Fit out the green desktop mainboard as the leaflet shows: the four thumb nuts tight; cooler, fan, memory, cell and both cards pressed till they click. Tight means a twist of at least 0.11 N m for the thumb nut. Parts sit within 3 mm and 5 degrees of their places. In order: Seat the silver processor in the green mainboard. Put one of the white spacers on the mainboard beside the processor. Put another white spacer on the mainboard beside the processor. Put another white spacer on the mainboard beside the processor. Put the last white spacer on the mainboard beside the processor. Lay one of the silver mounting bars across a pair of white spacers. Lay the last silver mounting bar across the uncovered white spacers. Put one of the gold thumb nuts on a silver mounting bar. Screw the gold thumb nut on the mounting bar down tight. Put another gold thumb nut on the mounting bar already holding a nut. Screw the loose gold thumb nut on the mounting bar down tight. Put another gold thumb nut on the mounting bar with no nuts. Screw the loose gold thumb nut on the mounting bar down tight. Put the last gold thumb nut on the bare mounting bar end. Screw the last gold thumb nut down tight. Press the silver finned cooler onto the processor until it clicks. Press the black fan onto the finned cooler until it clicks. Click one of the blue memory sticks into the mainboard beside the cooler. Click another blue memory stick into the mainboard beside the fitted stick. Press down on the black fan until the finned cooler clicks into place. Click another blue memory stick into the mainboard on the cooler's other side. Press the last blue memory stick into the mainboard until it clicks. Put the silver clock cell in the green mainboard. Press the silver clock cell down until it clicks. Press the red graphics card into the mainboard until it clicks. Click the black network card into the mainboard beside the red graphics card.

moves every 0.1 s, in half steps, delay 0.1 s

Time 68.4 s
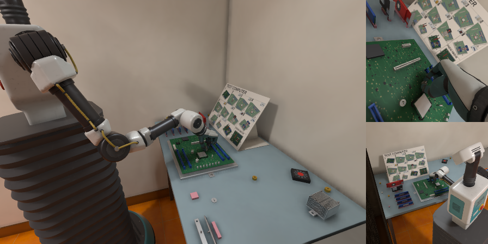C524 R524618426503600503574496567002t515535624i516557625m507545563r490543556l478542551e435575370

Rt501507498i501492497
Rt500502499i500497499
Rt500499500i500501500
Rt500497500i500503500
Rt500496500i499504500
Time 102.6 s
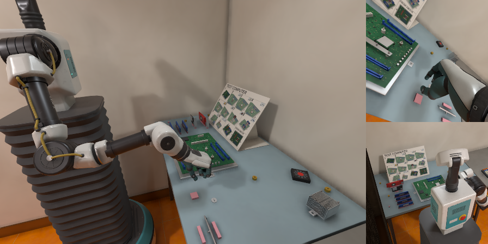C524 R510611364505600502597495523009t515530624i515565626m506542572r490540565l478540558e405568347

R503504390499502498500m500501501
R503506401m500501501l501499501
R503512423
R502522453
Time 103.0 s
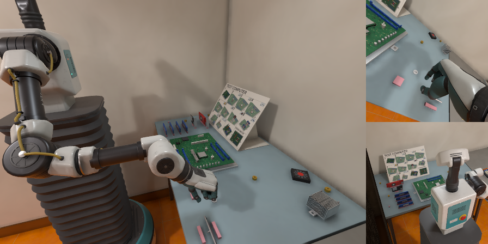C524 R511612342506600502597494522010t515530624i515565626m506543574r490540566l479539559e405557333

R500522478
hold
hold
hold
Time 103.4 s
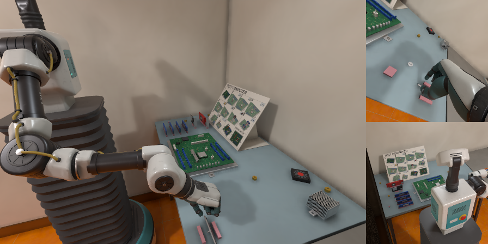C524 R511616335506600502597494522010t515530624i515565626m506543574r490540566l479539560e406556332

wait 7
R499496503
hold
hold
R499510503
R499524503
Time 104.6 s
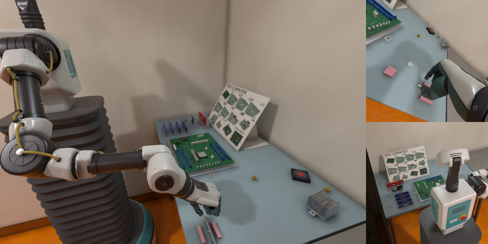C524 R511616335506600501597494522010t515530624i515565626m506543574r490540566l479539560e406556332

R499532503
R499528503
R499520503
R499512503
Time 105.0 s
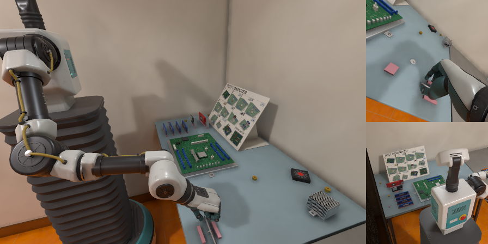C524 R511622335506600502597494522010t515530624i515565626m506543574r490540566l479539560e407559336

R498504501
hold
R496498502
Rt500504500i501494500
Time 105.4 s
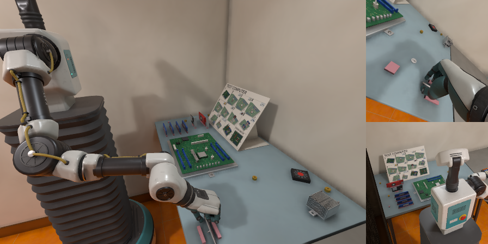C524 R511624335506600501597494522010t515530624i515565626m506543574r490540566l479539560e407560337

hold
Rt500504500i501494500
Rt499504500i500494500
Ri500495500
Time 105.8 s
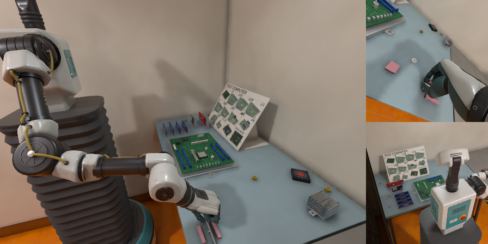C524 R511624335506600501597494522003t515534624i516558626m506544574r490540566l479539560e407560337

Rt500504500i501494500
Rt500504500i501495499
Rt500504500
Rt500502499i500496499
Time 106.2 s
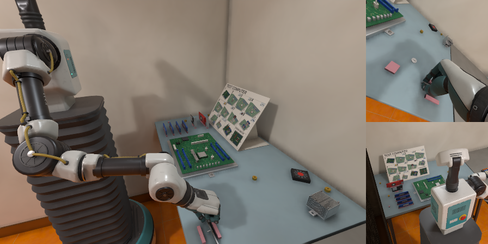C524 R511624335506600501597494522000t515537625i517553626m506544574r490540566l479539560e407560337

Rt501506498i501492498m500500499r500500499l500500499
Rt501510497i502488496m500500497r500500497l500500497
Rt501510497l501500497
Rt501511496i502489496m500500497r500500497
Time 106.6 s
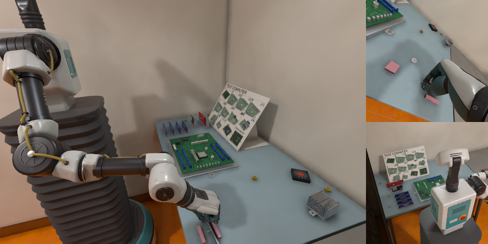C524 R511624335506600501597494522000t515537624i517551626m506544572r490540564l479539558e407560337

Rm500500497r500500497l501501497
Rm500500497
Rt501510497m500500497r500500497l500500498
Rm500500497r500500497l500500498
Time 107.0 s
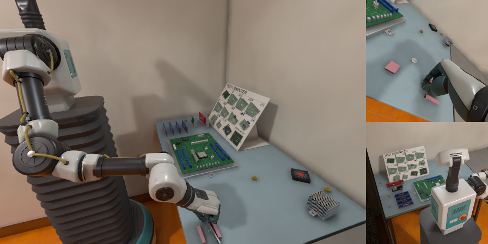C524 R511624335506600501597494522000t515538624i517551626m506544568r490540561l479540554e407560337

hold
Rt502511497m500500497r500501498l500501498
hold
hold
R494496510m500501498r499501499l500501499
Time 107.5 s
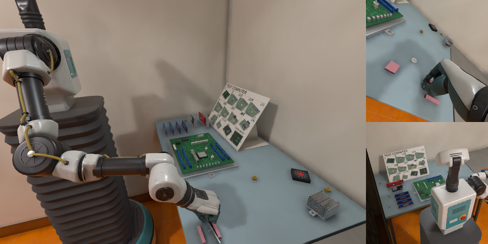C524 R511624335506600501597494522000t515538624i517551626m506544564r491541558l479540552e407560337

R486496518
R481496525
R480496527r500501499
R479496530
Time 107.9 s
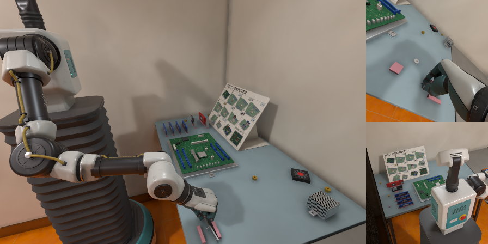C524 R509624338506600501597494522000t515538624i517551626m506545562r490542557l478541551e405560337

R480496527
R483496524
R486496518t502508497i501493497
R492496511t500503499i500497499
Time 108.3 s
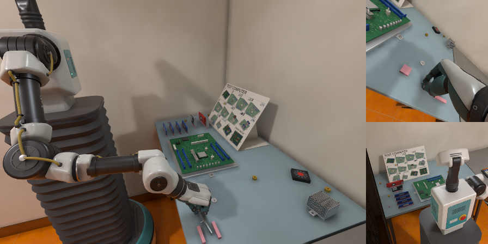C524 R506624343506600501597494522000t515538624i517551626m506545562r490542556l478541551e401562336

Rt500499500i500501500
Rt500496500i500503500
Rt500495500i500504500
Rt500486500i498516499m500499505r500500503l500500503
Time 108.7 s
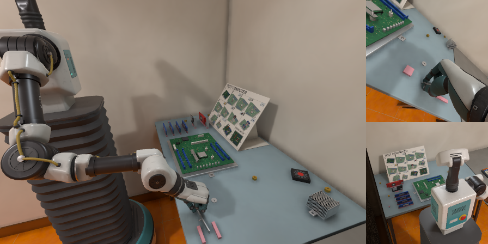C524 R505624344506600501597494522000t514536624i517553626m506545562r490542556l478541551e400562336

Rt500491500i498514500m500499504r500499504l500499503
Rt501495500i499509500m500499507r500498507l501498506
Ri499502500m500500504l500498504
Rt500501500r500499505l500500503
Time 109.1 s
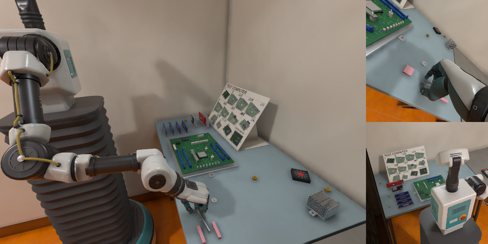C524 R505624344506600501597494522015t515525624i515567626m506543567r490541561l479540555e400562336

Rm500500502r500500502l500500502
Rm500500502r500500502
Rm500500502
R502496504m500500502l500500501
R506496504m500500502
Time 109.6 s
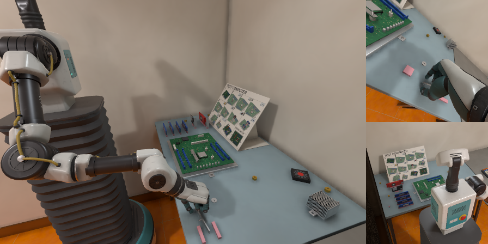C524 R505624344506600501597494522014t515526624i515568625m506543571r490540566l478539559e400562336

R509494505m500500502
R509494505m500501502
R509494505
R509496505
